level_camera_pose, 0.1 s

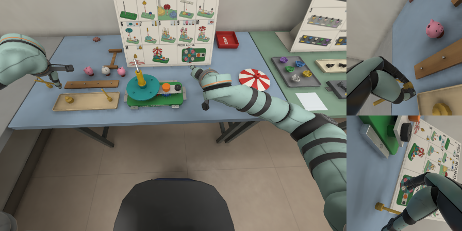R 125 381 387, 48 65 59, -74 -6 67, 81, tips 13 -10 103, 20 89 104, 6 90 105. L -463 378 343, -23 96 -16, 55 -1 -84, 4, tips 13 -28 104, 13 -51 105, 6 -38 53. Base. Head 1 46. Camera 440, 0 88 47, 100 0 0
R531595347548565559426494567081t500500500i500500500m500500500 L384594336477596484555499416004t500500500i500500500m500500500 B500500500 E500500

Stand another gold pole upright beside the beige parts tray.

Ri499500500 L380595334464590476555499416000t501491497i501508498
